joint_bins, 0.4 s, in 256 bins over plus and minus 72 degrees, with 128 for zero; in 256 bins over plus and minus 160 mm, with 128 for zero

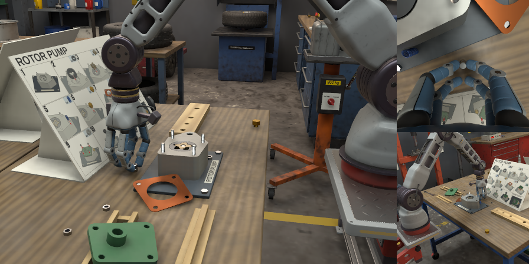R joints -5 37 104 0 38 -65, 860 45 20, 1 0 -100, 34 94 0, 10, tips 18 -13 146, 18 13 147, -18 10 145, -18 -9 145. Torso joints 344. Base. Camera 554 849 405, 16 -92 -34, -98 -18 1

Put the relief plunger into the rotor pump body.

128 126 128 128 130 128 0 128 132 126 128 122 125 128 122 125 128 134 125 128 128 128 128
